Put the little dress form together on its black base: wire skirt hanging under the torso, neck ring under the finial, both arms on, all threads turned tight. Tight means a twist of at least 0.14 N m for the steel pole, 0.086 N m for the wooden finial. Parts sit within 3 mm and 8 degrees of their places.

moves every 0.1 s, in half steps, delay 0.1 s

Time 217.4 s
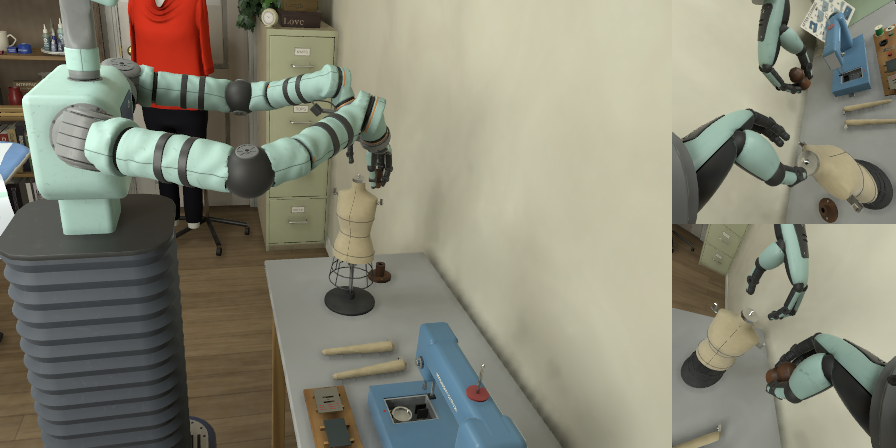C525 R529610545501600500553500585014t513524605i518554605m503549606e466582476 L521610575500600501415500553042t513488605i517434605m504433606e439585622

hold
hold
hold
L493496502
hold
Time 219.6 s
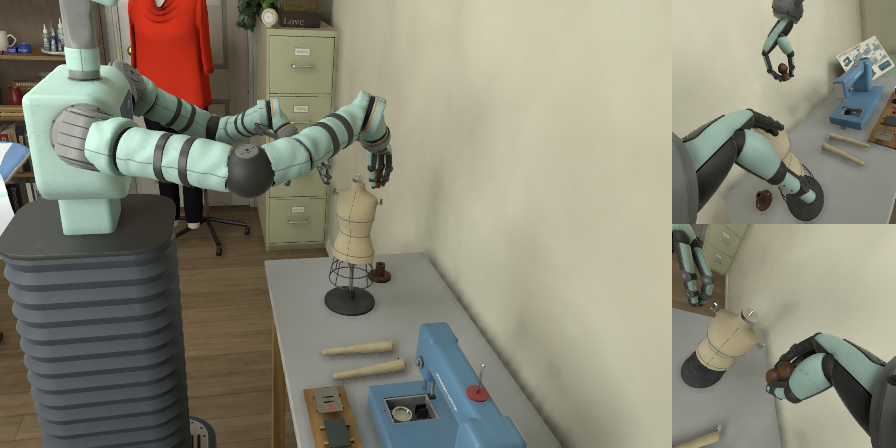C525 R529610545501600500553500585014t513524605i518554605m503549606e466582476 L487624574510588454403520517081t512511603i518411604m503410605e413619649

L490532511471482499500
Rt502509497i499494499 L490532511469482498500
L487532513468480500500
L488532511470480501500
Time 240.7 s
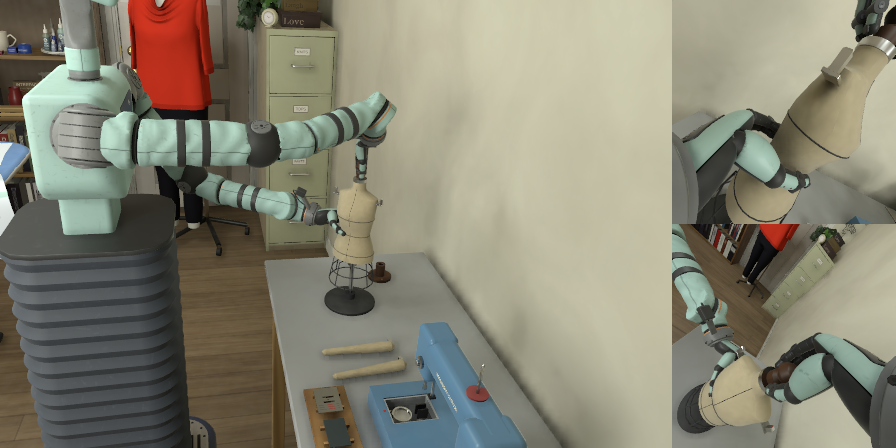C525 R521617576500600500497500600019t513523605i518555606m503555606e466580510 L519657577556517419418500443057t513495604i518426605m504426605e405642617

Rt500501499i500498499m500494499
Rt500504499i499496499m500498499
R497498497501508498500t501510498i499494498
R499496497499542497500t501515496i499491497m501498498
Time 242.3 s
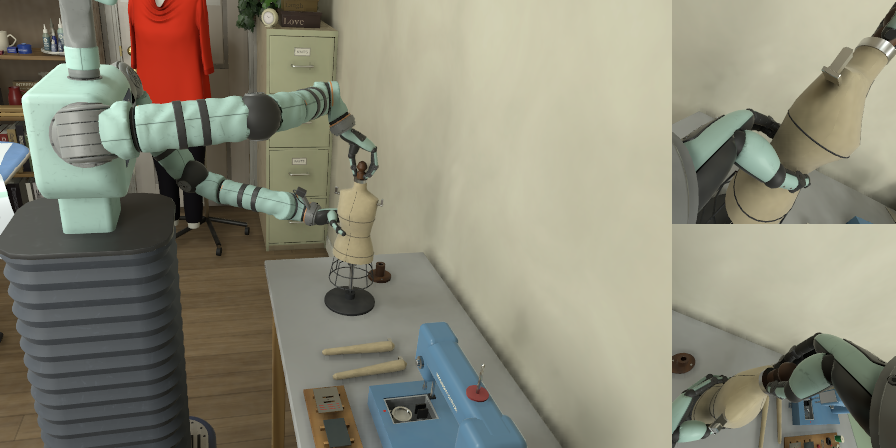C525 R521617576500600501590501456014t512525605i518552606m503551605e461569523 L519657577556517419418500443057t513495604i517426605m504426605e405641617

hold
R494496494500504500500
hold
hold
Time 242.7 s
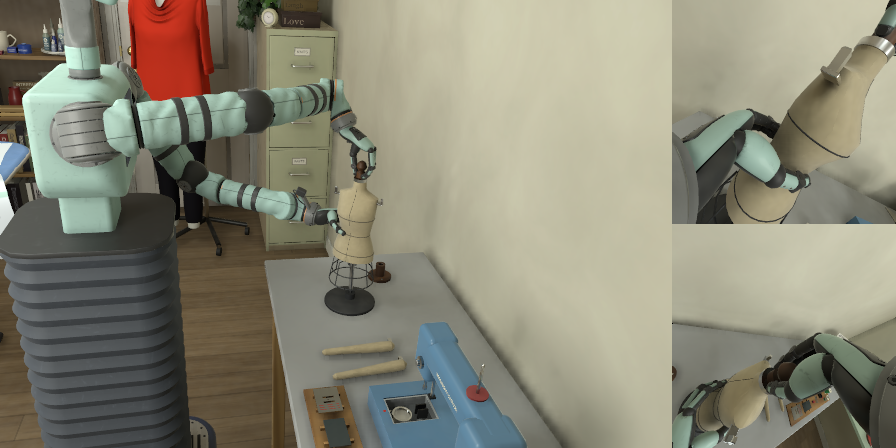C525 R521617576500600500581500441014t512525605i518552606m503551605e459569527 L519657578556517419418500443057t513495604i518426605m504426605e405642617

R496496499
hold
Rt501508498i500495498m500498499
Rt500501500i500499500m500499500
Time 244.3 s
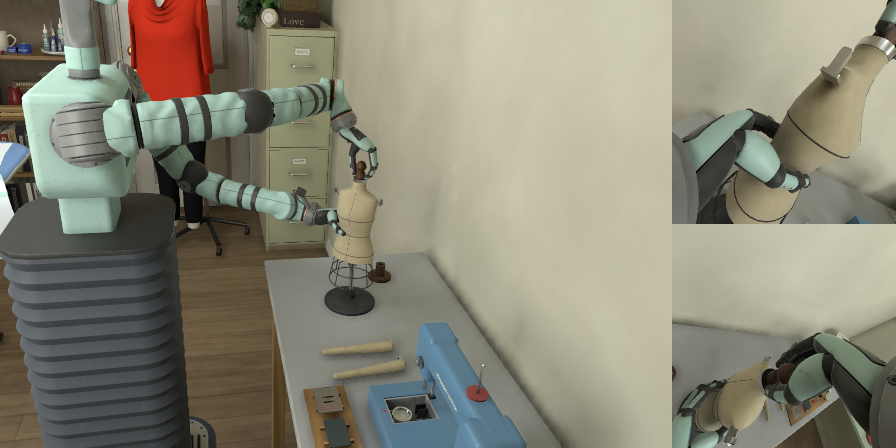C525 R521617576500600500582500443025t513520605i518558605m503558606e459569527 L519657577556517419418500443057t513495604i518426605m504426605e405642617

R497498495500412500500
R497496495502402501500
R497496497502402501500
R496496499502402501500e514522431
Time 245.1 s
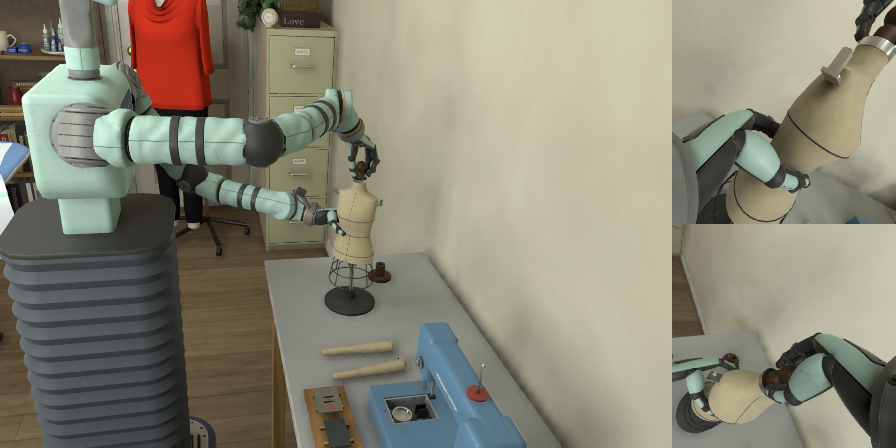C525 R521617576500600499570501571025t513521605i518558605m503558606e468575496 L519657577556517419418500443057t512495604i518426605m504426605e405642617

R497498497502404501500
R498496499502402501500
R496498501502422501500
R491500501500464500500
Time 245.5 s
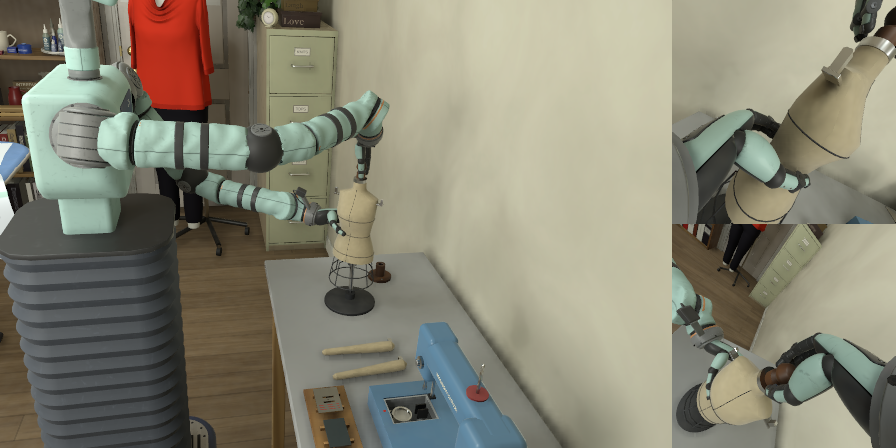C525 R521617576500600500506500600025t513520605i518558605m503558606e467581505 L519657577556517419418500443057t513495604i518426605m504426605e405642617

hold
R497494497501500498500
hold
hold
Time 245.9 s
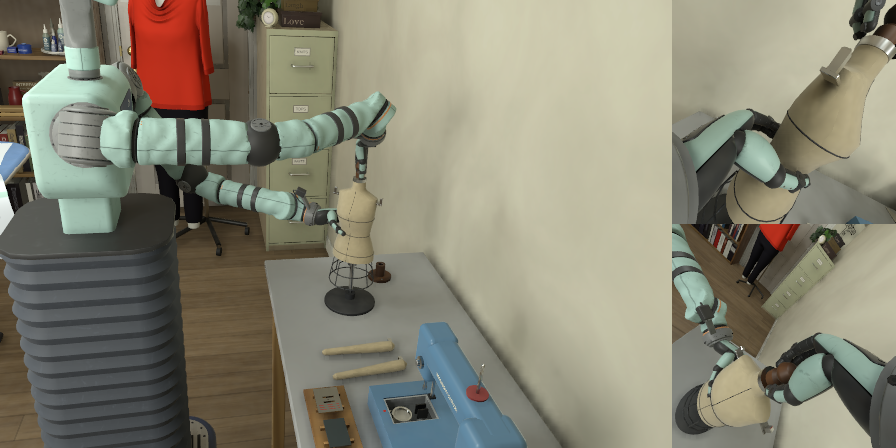C525 R521617576500600501497499600025t513521605i518558605m503558606e466580510 L519657577556517419418500443057t512495604i518426605m504426605e405642617

R494498498498500499500t500506500i500495500m501494500
hold
Ri500495500m500494500
Rt500500499i499500500m500494500
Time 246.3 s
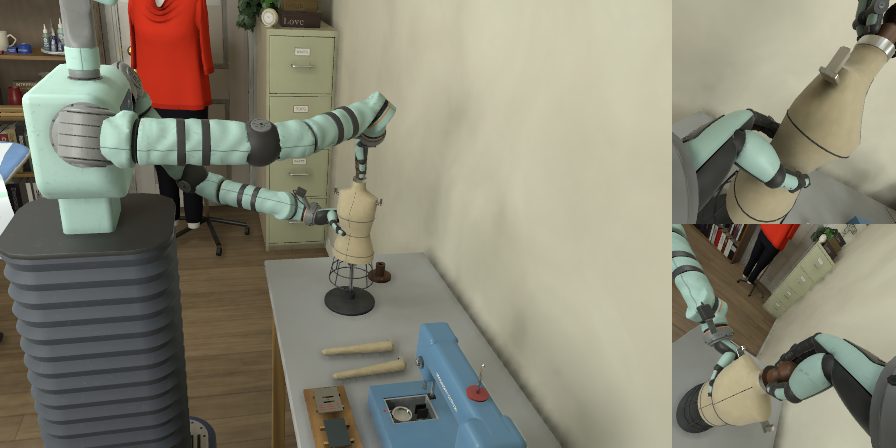C525 R521617576500600500497500600017t512524605i518555605m504553606e466580510 L519657577556517419418500443057t513495604i518426605m504426605e405642617

Rm500494500
R497496497500506500500t500505499i500497499m500499499
R499496497500542500500t501511498i500494499m500499498
R496496499500578500500i500495499 Lt503482499
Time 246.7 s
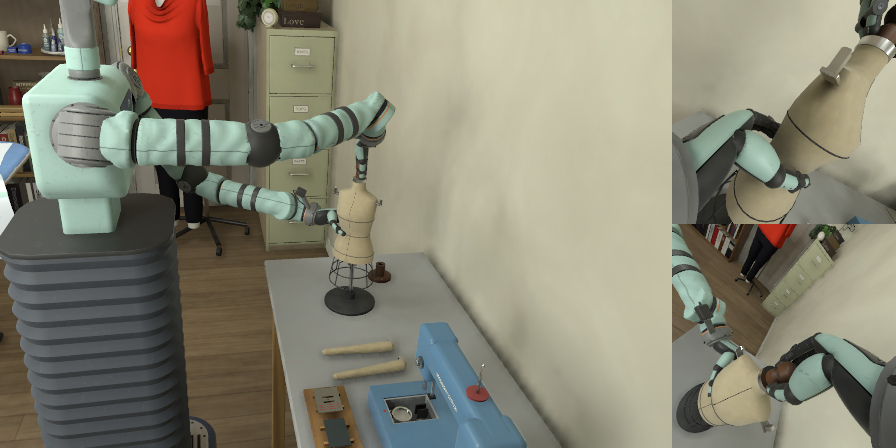C525 R521617576500600499510501599016t512524604i518555605m503551605e467581505 L519657577556517419418500443057t513495604i518426605m504426605e405642617

R494498498500594500500i499494499m500498499
R494498498502598501500t502510498i499492498m500497499
R496496501502598501500t502511497
R496496501500598500500t502512496i500491497
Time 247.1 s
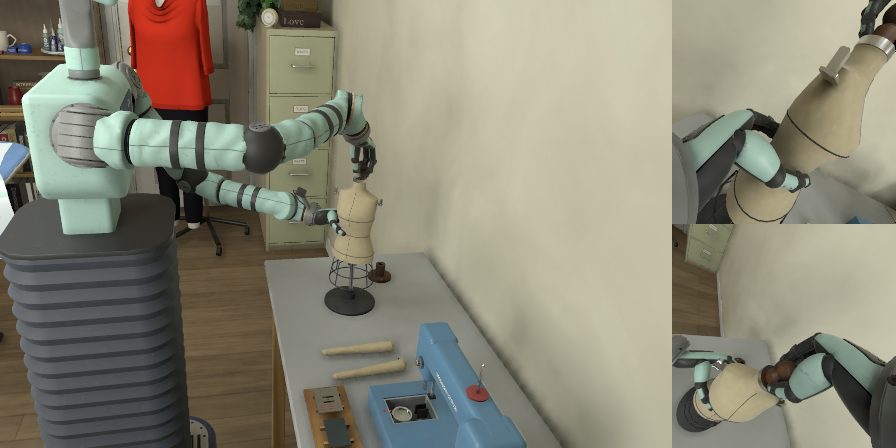C525 R521617576500600499567501574014t512525605i518554606m503550605e468578496 L519657577556517419418500443057t513495604i518426605m504426605e405642617

R497498501500598500500t502513496e495458541
R497496501500598500500
R498496499500600500500
R498496499498600499500
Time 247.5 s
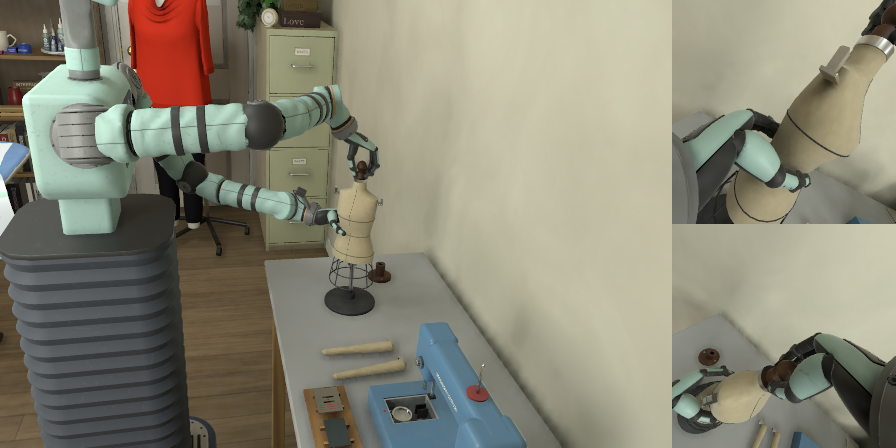C525 R521617576499600500600501510014t512526604i518554605m503550605e467569503 L519657577556517419418500443057t513495604i517426605m504426605e405642617

R496496499498600499500
R496496499498592499500
R496496501498558499500
R494496498
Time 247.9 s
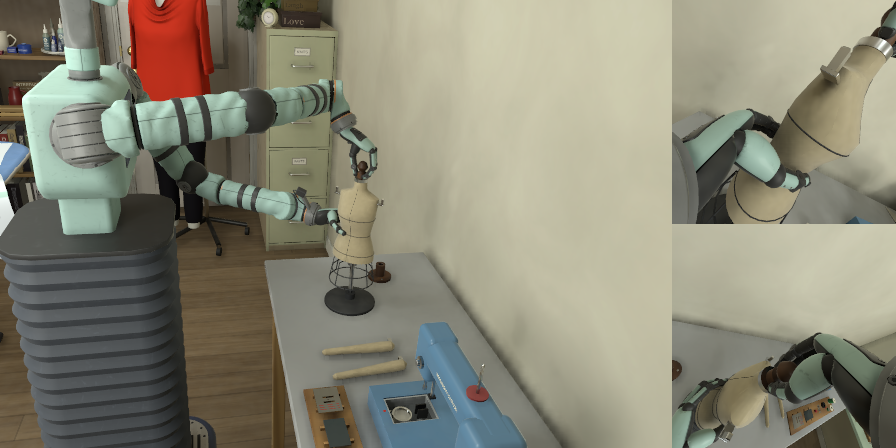C525 R521617576499600501583501444014t511525604i518554605m503550605e461568524 L519657577556517419418500443057t513495604i517426606m504426605e405642617

Rt505513497
R496496494500500500500
hold
hold
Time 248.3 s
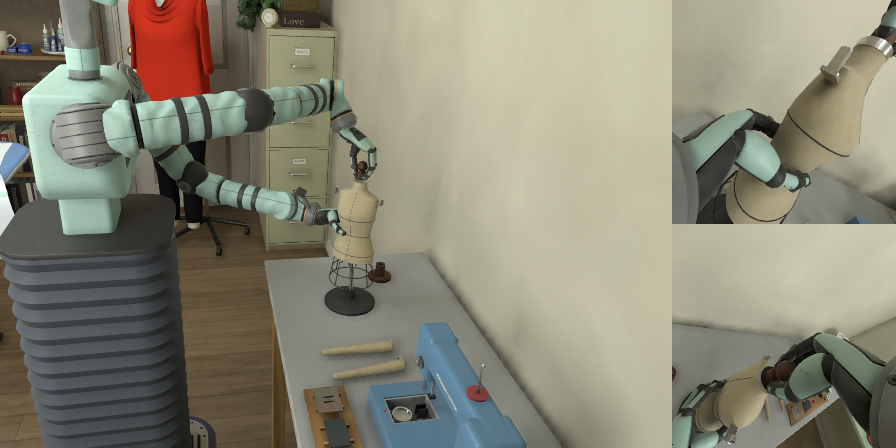C525 R521617576500600500581500441014t512525605i518554605m503550605e459569527 L519657577556517419418500443057t513495604i517426606m504426605e405642617

Rt503510497i499494498
Rt501503499i500498499m500499499
Rt500499500i500501500m500501500
Rt500499500i500501500m500502500
R496498499t500499500i500502500m500503500
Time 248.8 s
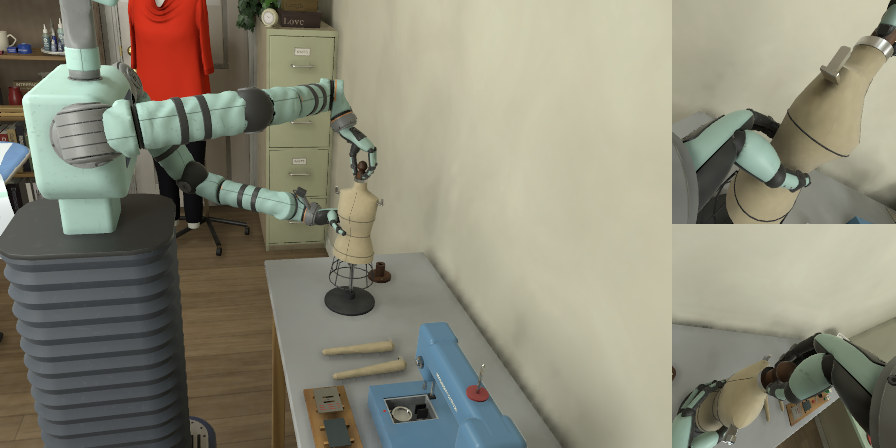C525 R521617576500600500581500441018t512523605i518555605m503551605e459569527 L519657577556517419418500443057t513495604i517426606m504426605e405642617

R496498499t500498500i500503500m500503500 Lt501483499
Rt500496500i500504500m500504500
Ri500502500
Rt501498500m500504500
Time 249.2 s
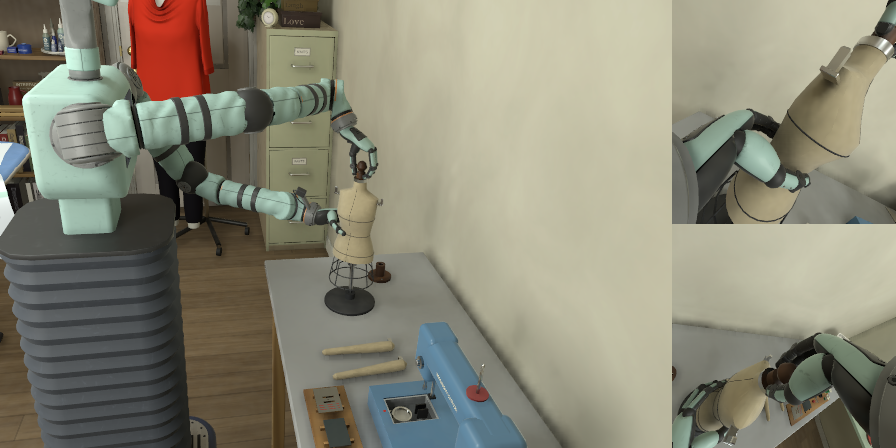C525 R521617576500600500581500441025t512519605i518558605m503556605e459569528 L519657577556517419418500443057t513495604i517426606m504426605e405642617

Rt501500500
Rt501501500
hold
R497496497500494500500
R497496497500460500500
R496496499500422500500
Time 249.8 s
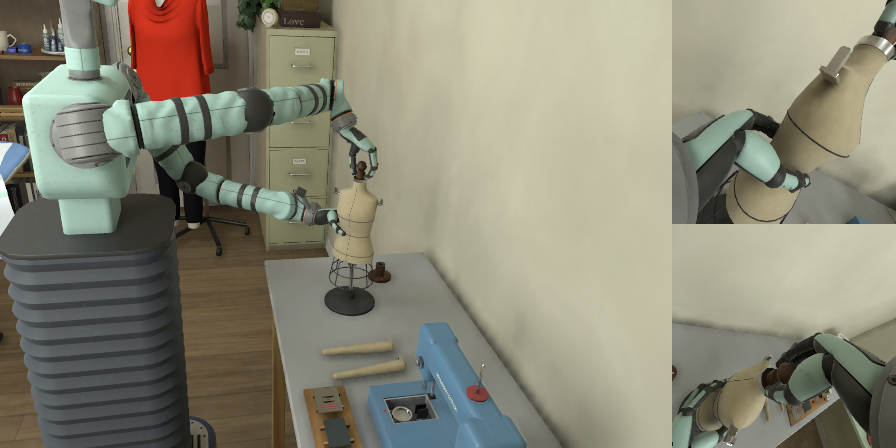C525 R521617576500600500582500443026t512520605i518558605m503558605e459569527 L519657577556517419418500443057t513495604i517426606m504426605e405642617

R497496497500404500500e534498402
R497498495502402501500
R497496497502402501500
R496496499502400501500
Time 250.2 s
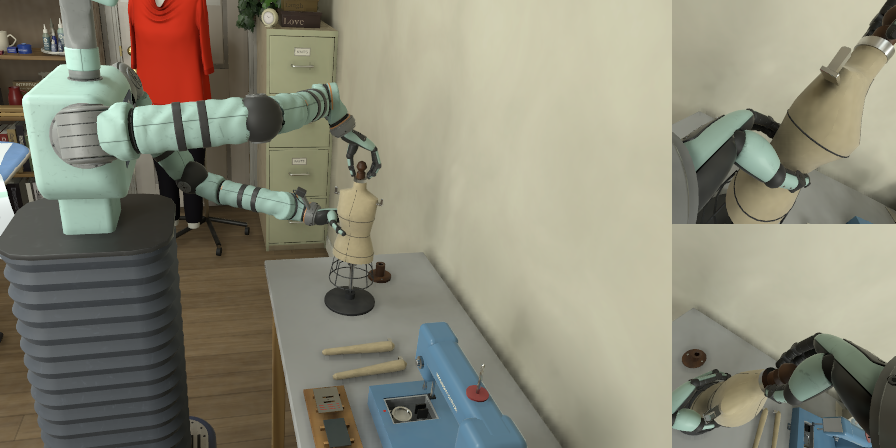C525 R521617576500600499600500504025t513520605i518558605m503558605e466568507 L519657577556517419418500443057t513495604i517426606m504426605e405642617

R497496501502400501500
R497496501502402501500
R498496499502402501500
R496498499502402501500
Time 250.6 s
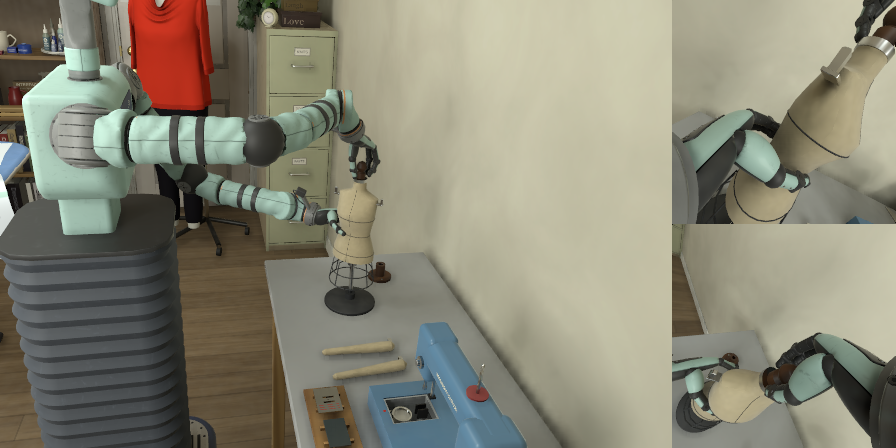C525 R521617576500600499571501571025t513520605i518558605m503558605e468576496 L519657577556517419418500443057t513495604i517426606m504426605e405642617

R496498499502402501500
R496498499500408500500
R495498503501442498500
R493498502
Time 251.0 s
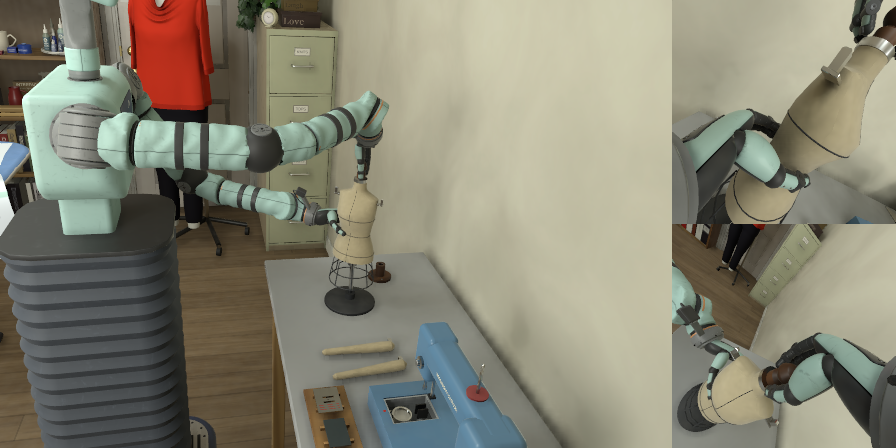C525 R521617576500600500506500600025t513520605i518558605m503558605e466580507 L519657577556517419418500443057t513495604i517426606m504426605e405642617

hold
R496496494500500500500
hold
hold
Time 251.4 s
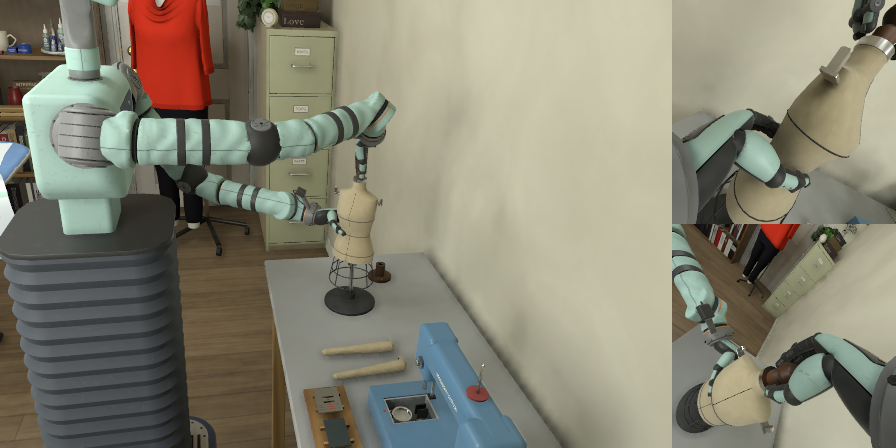C525 R521617576500600500497500600025t513520605i518558605m503558605e466580510 L519657577556517419418500443057t513495604i517426606m504426605e404642617

Rt500504499i500498500m500498500
Rt500506499i500496500m500495500
Rt500506500i500496500
Ri500496500m500495500
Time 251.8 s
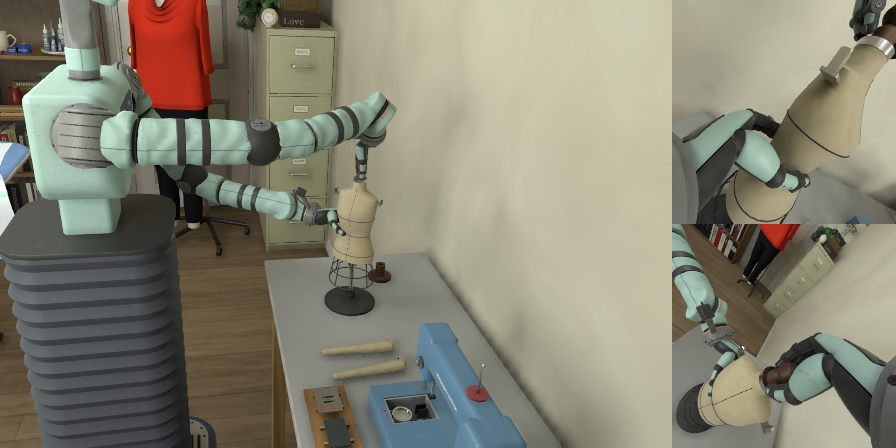C525 R521617576500600500497500600021t513523604i518557605m503556605e466580510 L519657577556517419418500443057t513495604i517426606m504426605e404642617

Rt500498500i499500500m500495500
R496496499500508500500m500495500
R498496499498542499500t500504499i500498500m501500500
R496496499498578499500t501511498i500495499m501501499
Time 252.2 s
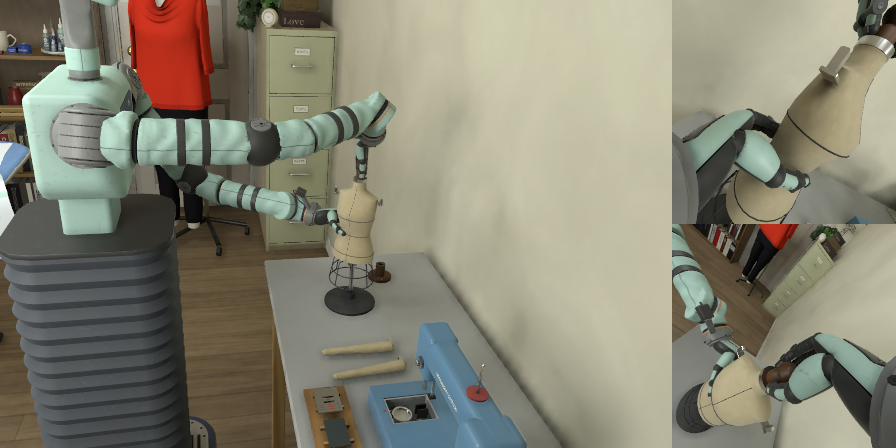C525 R521617576500600499504501600018t513522605i517555605m503550605e467580506 L519657577556517419418500443057t513495604i518426606m504426605e405642617

R494498498502594501500t501515497i500493498m500500499e507482431
R494498498503598499500t502514496i499491497m500497498
R496496501503598499500
R497498503502598501500m500497499
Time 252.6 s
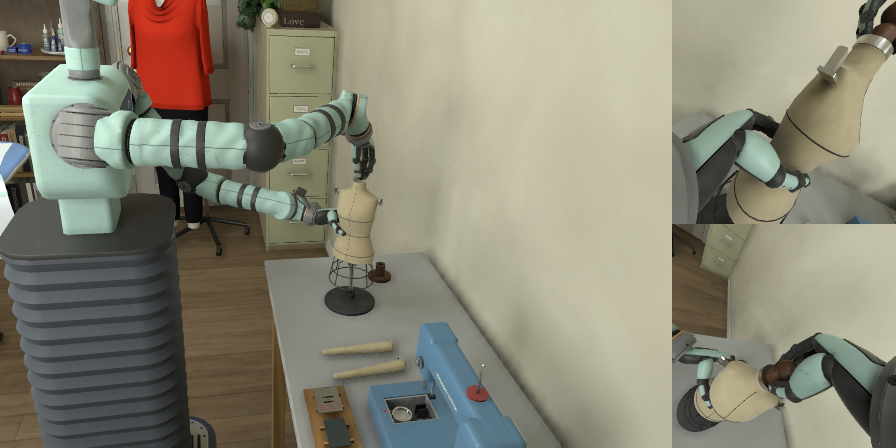C525 R521617576500600499560501580014t511527604i518555605m503551605e468576496 L519657577556517419418500443057t513495604i517426605m504426605e405642617

R497496501500598500500
R498496499500600500500t504512497
R498496499500600500500
R498496499498600499500
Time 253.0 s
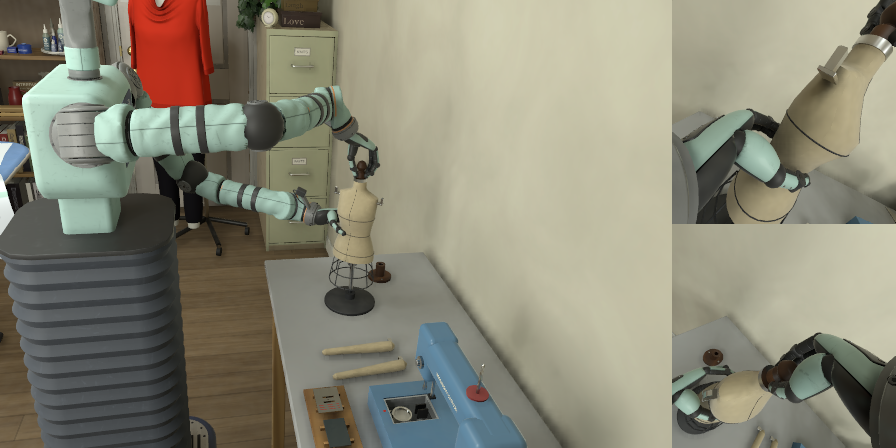C525 R521617576499600500598501518013t511526604i517554605m503550604e467568503 L519657578556517419418500443057t513495604i517426605m504426605e405642617

R498496499498600499500
R498496499498592499500
R496496499498556499500
R494496498498520499500
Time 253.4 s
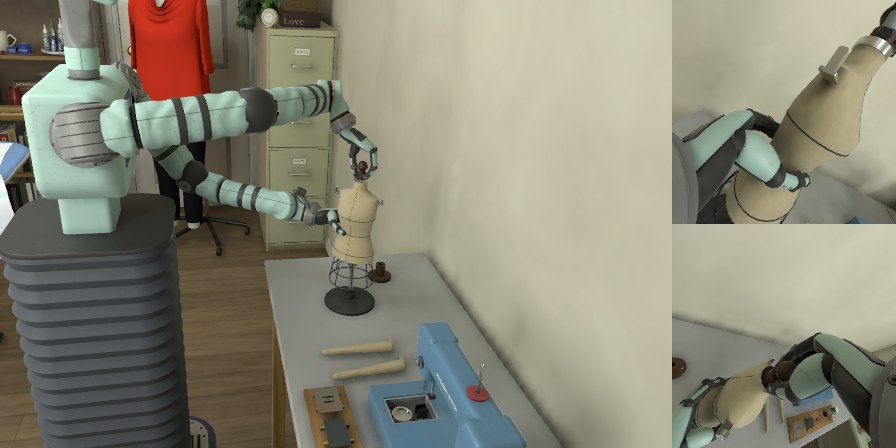C525 R521617576499600501585501448014t511525605i517553605m503550604e460568525 L519657577556517419418500443057t513494604i517425605m504425605e405642617

Rt506514496m500499500
hold
R497496497500500500500
hold
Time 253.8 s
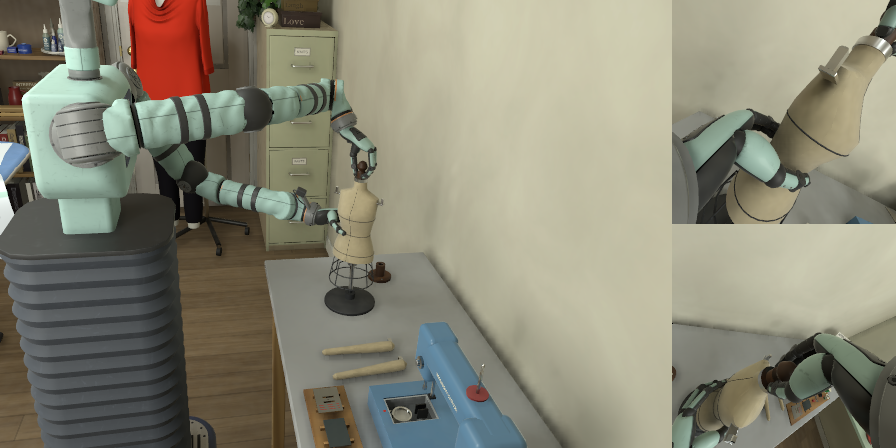C525 R521617576500600500580500441014t511525605i517554605m503550605e459569528 L519657577556517419418500443057t513495604i517425605m504425605e405642617

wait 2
Rt505512496i500493498
Rt502505499i500497499m500499500
Rt500499500i500501500m500501500
Rt500499500
Rt501499500i500502500m500502500
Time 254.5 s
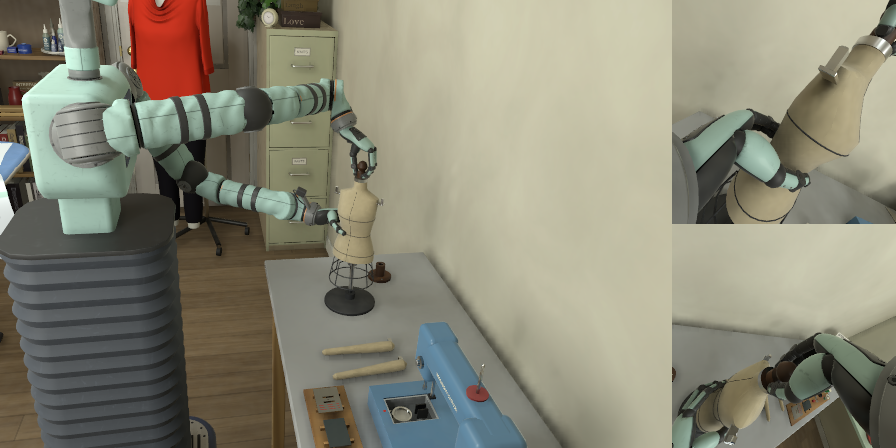C525 R521617576500600500580500441016t511524605i518554605m503550605e459569528 L519657577556517419418500443057t513495604i517425605m504425605e405642617

Rt501499500i500503500m500503500
Rt501497500i500504500m500505500
Rt500497500i500502500
Ri499500500
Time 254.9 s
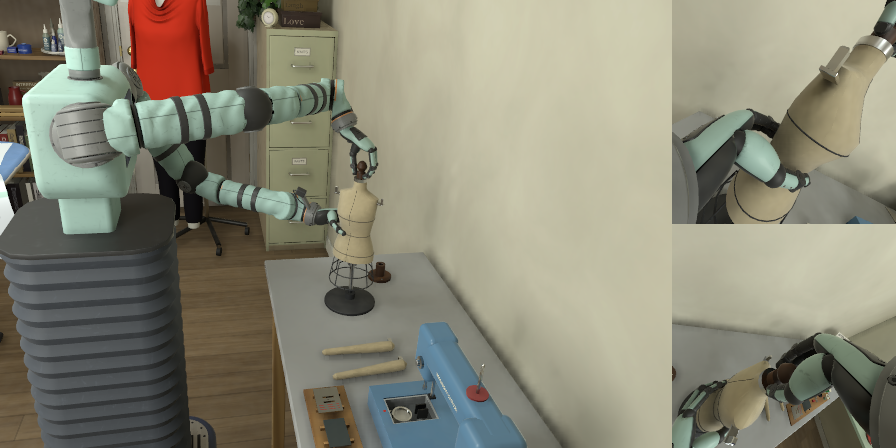C525 R521617576500600500580500441023t511521605i517558605m503555605e459569529 L519657577556517419418500443057t513495604i517425606m504425605e405642617

Rt501499500i500499500m500502500
Rt501500500i501500500
hold
R497498497500498500500i500501500
R497498497500466500500t501501499
R497496497500428500500 Lt500483499i500513499
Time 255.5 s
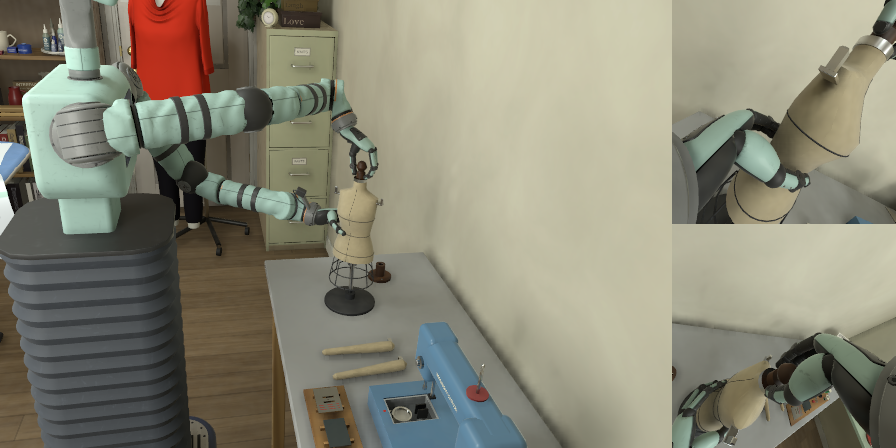C525 R521617576500600500583500444025t512520605i518558605m503558605e459569528 L519657578556517419418500443057t513495604i517425606m504425605e405642617

R496496494500408500500t500501500
R496496494502400501500
R495496496502400501500
R496496499502400501500
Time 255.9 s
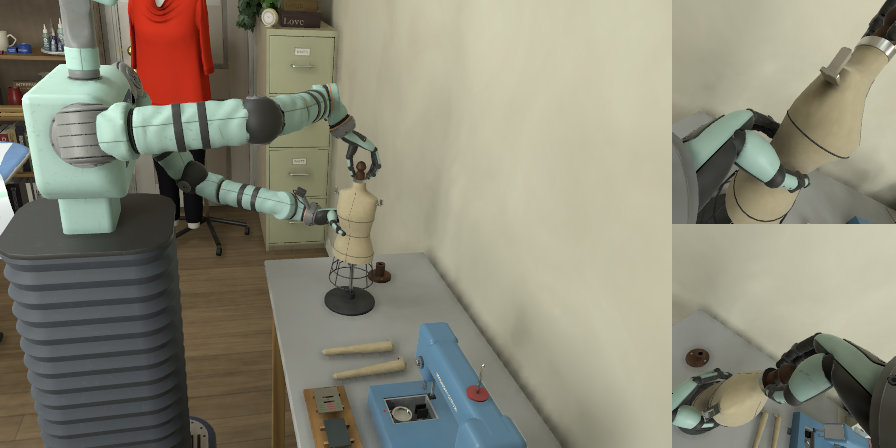C525 R521617576500600499600500509025t512521605i517558605m503558605e466568508 L519657577556517419418500443057t512495604i517426605m504426605e405642617

R498496499502400501500
R498496499502400501500
R498496499502402501500
R499498497502402501500
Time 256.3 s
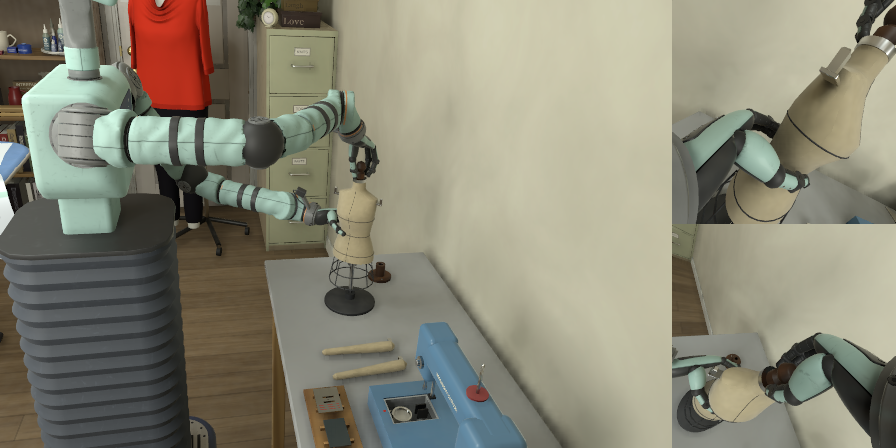C525 R521617576500600499567501575024t512521605i517558605m503558605e468575496 L519657577556517419418500443057t512495604i517426605m504426605e405642617

R498498499502402501500
R498498499501406498500
R496498501501434498500 Lt502483499
R493498502500472500500
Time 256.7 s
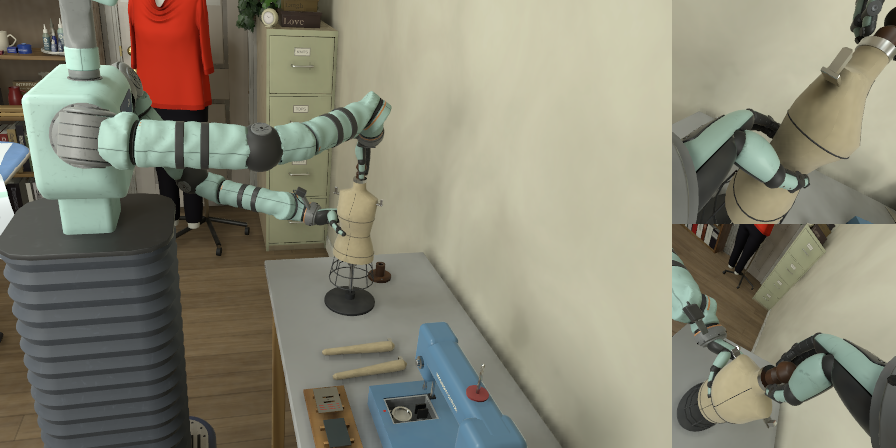C525 R521617576500600500503500600024t512521605i517558605m503558605e467581505 L519657577556517419418500443057t512495604i517426605m504426605e405642617

hold
hold
hold
hold
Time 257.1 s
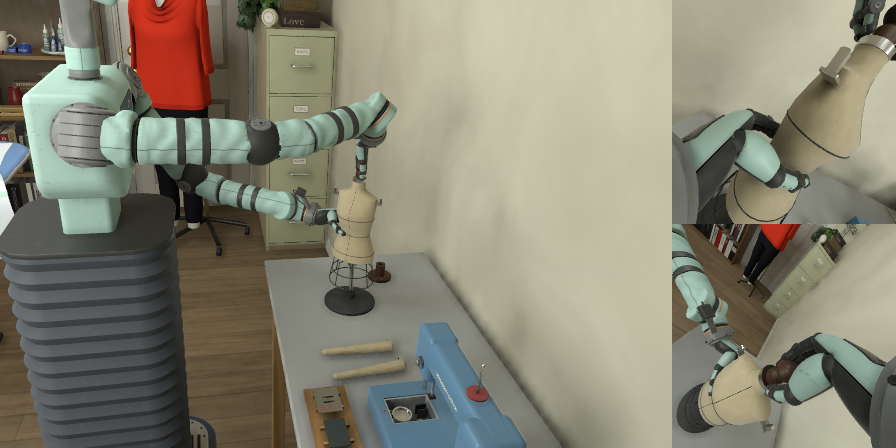C525 R521617576500600500497500600024t512521605i517558605m503558605e466579511 L519657577556517419418500443057t512495604i517426605m504426605e405642617

Rt500504500i500497500m501497500
R493496502t500505500i500496500m501496500
Rt500505500i500496500m500496500
Ri500496500m500496500
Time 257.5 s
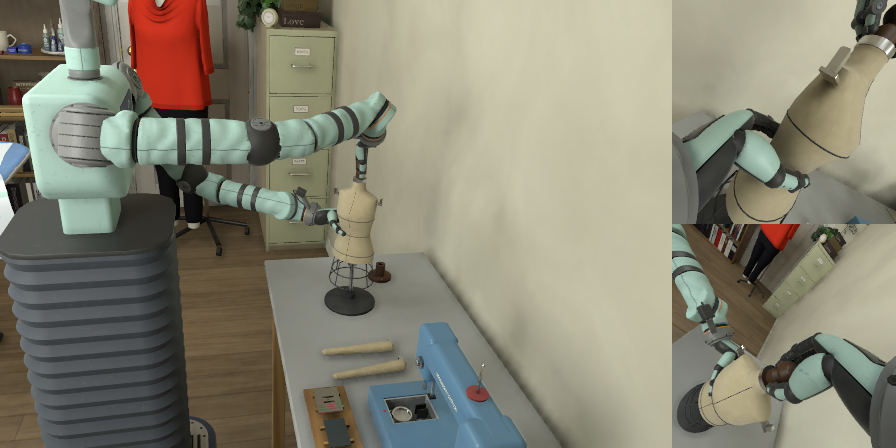C525 R521617576500600500497500600018t512524605i517556605m504554605e466580510 L519657577556517419418500443057t512495604i517426605m504426605e405642617

Rt500500499i500501500m500496500
R497498497501508498500i500501500m500496501
R499496497501542498500m500498500
R496496499500578500500t501507499i500496499m500500499e510498421 Lt503482499
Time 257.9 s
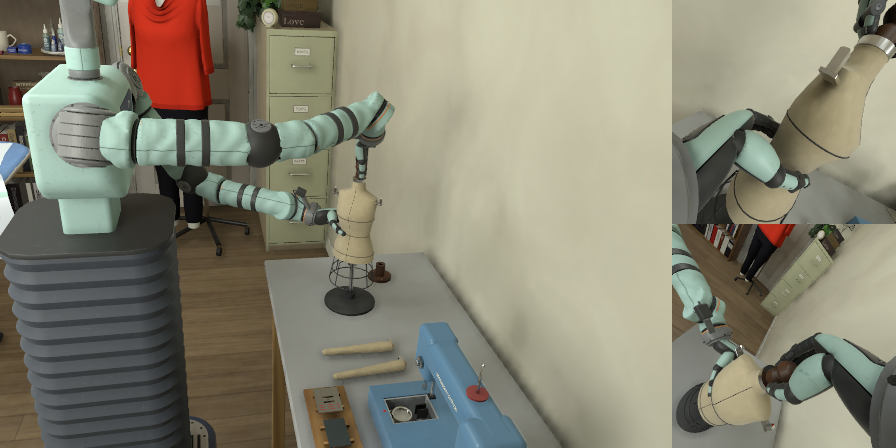C525 R521617576501600499504501600017t512523604i518556605m503551606e466580509 L519657577556517419418500443057t512495604i517426605m504426605e405642617

R494498498502594501500t501511498i500492498m500499498
R494496498503598499500t501513497i500490498m500498499
R496496501502598501500t502511497m500498499
R497496503502598501500i499491497
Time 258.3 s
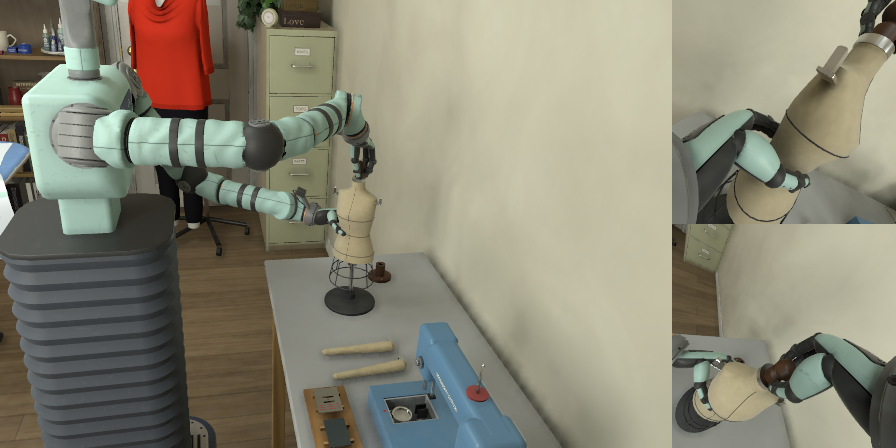C525 R521617576500600500574500567012t511527604i518555606m504549604e468574496 L519657577556517419418501443057t512495604i517426605m504426605e405642617

R499496502500598500500t504511497i499491497
R498496499498598499500
R498496499498598499500
R498496499499600497500
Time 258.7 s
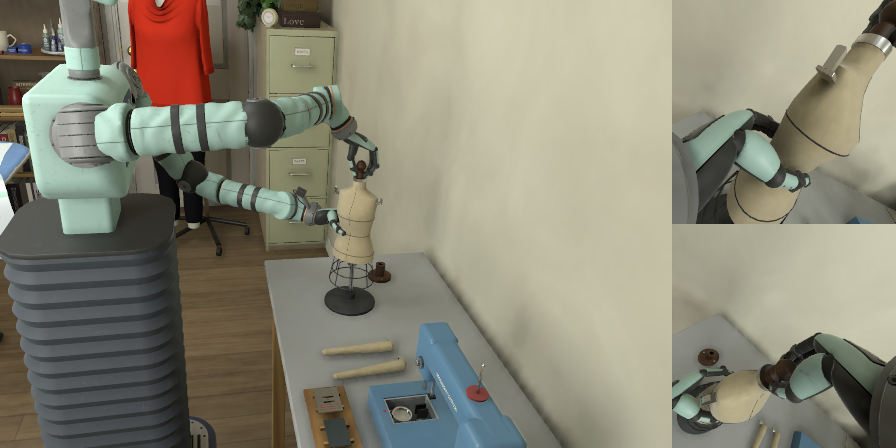C525 R521617576499600500600501500012t510527604i518554605m504548604e466567508 L519657578556517419418500443057t513495605i517425605m504426605e405642617

R498496499499600497500
R498496499498592499500
R497496501498558499500t507512496
R496496499498522499500
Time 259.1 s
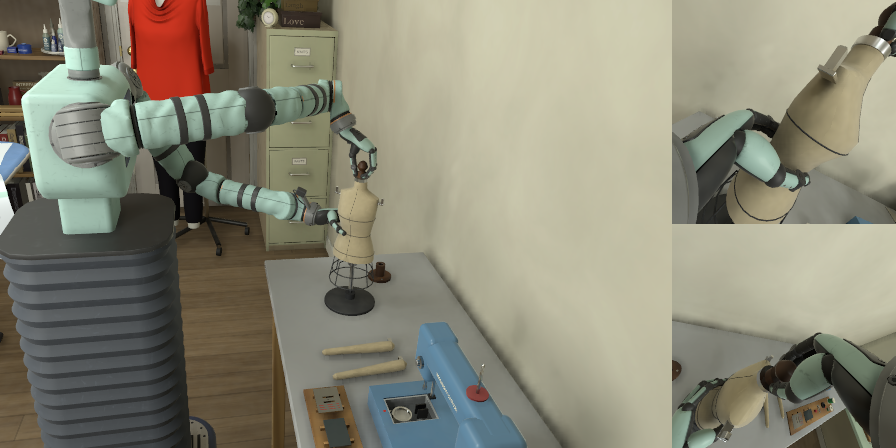C525 R521617576500600500583501444012t509526604i518553605m504548604e461568524 L519657578556517419418500443057t513494605i517425605m504425605e405642617

Lt501484499
hold
R497496497500500500500
hold
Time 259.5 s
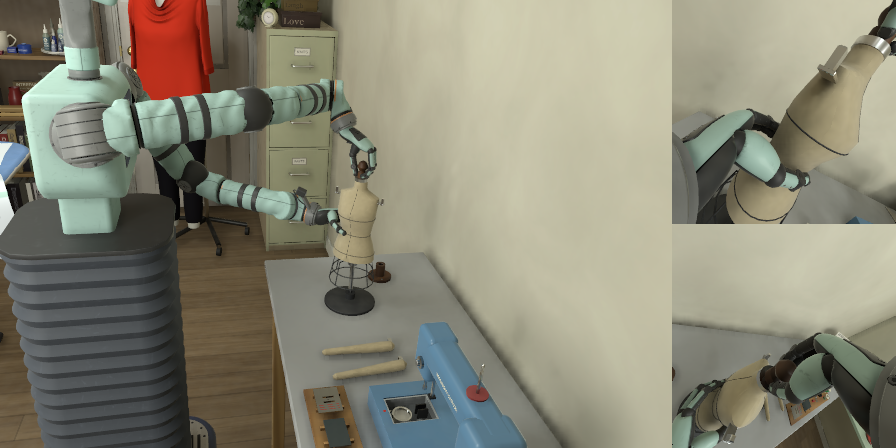C525 R521617576500600500580500440012t510526604i518553605m504548604e459568528 L519657577556517419418500443057t513494605i517425605m504425605e405642617

hold
hold
Rt508513497
Rt505509498i500495499
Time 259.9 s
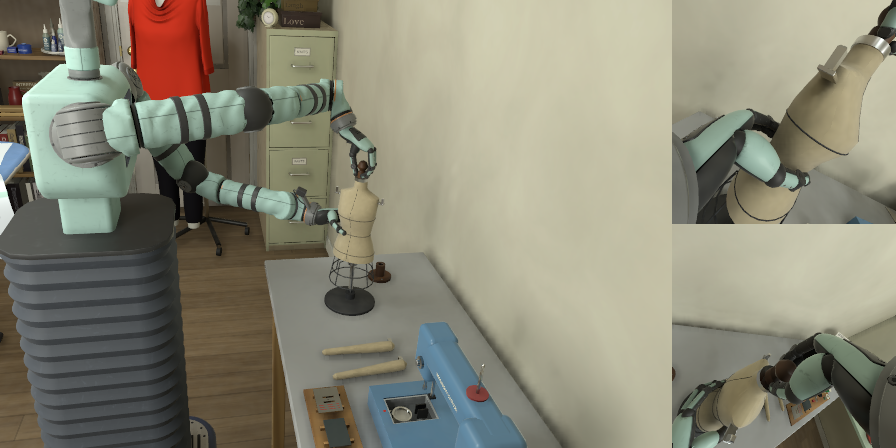C525 R521617576500600500580500440012t510526604i518553605m504548604e459568528 L519657578556517419418500443057t513494605i517425605m504425605e405642617

Rt501502500i500499500
Rt499500500i500501500m500501500
Rt500499500i500501500m500502500
Rt501499500i500502500m500503500
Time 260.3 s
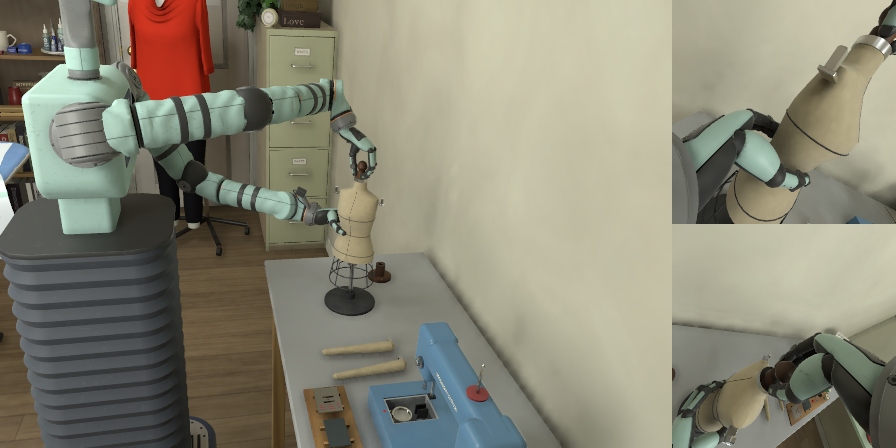C525 R521617576501600500580500440015t509524604i518554605m503549604e459568528 L519657577556517419418500443057t513494605i517425605m504425605e405642617

Rt502498499i500503500m500503500
Rt502498499m500503500
Ri500501500
Rt501499500
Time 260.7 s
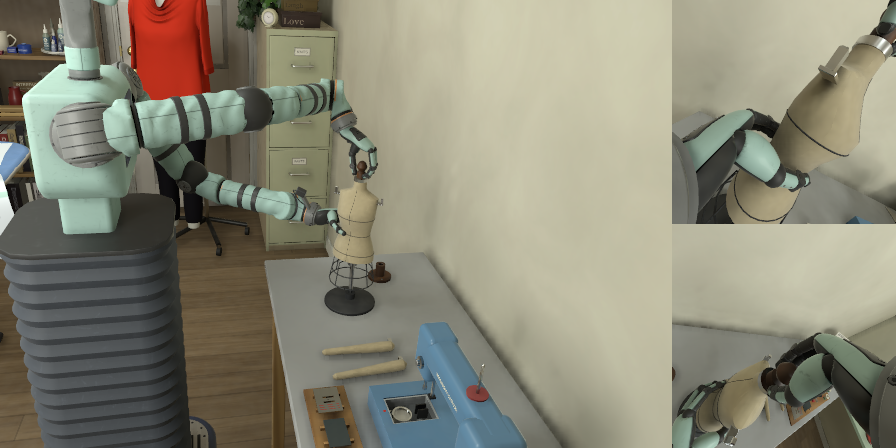C525 R521617576500600500580500440021t510521604i518557605m503553604e459569528 L519657577556517419418500443057t513494605i517425605m504425605e405642617

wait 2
Rm500503501
R497496497500488500500t501500500i500501500m500504501
R496496499500450500500t502500501 Lt500484499
R496498499500416500500
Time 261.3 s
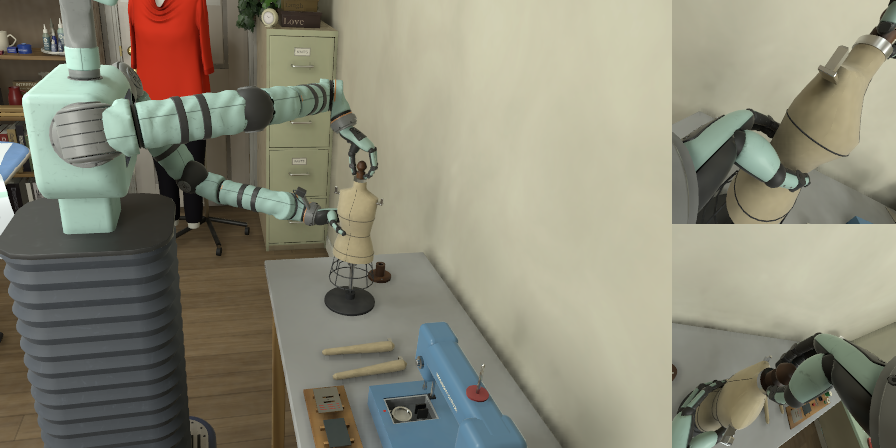C525 R521617576500600500585500448024t511520604i518557605m503556605e459568527 L519657578556517419418500443057t513495605i517425605m504425605e405642617

R496496494500404500500
R497496495502402501500
R497496497501400503500m500501501
R496496499502400501500
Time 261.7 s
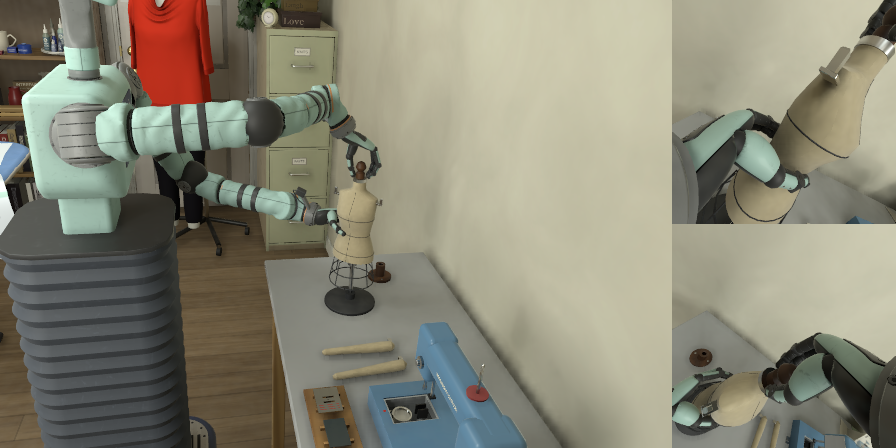C525 R521617576500600499597500526025t512520605i518558605m503558605e467570502 L519657577556517419418500443057t512495604i517426605m504426605e405642617

R497498501502400501500
R498498499502400501500
R498496499502402501500
R498496499502402501500
